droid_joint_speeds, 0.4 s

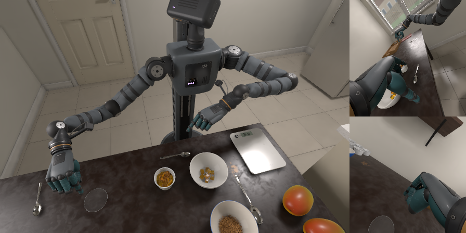R joints 17 54 35 71 86 -67 -43, 482 -520 900, 55 16 -82, 82 7 56, 0, tips 21 45 81, 17 48 124, 6 44 74, -10 40 66, -22 38 60. L joints 78 45 -81 132 74 -40 17, 316 -57 878, 1 -35 -94, -26 90 -34, 72, tips 15 12 123, 16 -105 124, 6 -44 74, -10 -40 66, -21 -39 60. Torso joints 597. Camera 764 -272 1464, -67 16 -73, 25 97 -1

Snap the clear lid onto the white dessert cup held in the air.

[-0.02, -0.25, 0.05, -0.45, 0.05, 0.18, -0.82, 1.00, 0.000, 0.000, 0.000, 0.000, 0.000, 0.000, 0.000, 0.000, 0.000, 0.000, 0.000, 0.000, 0.000, 0.000, 0.000, -0.12, 0.08, -0.11, 0.01, 0.16, 0.19, -0.58, 0.26, 0.000, 0.000, 0.000, 0.000, 0.000, 0.000, 0.000, 0.000, 0.000, 0.000, 0.000, 0.000, 0.000, 0.000, 0.000, 0.000]
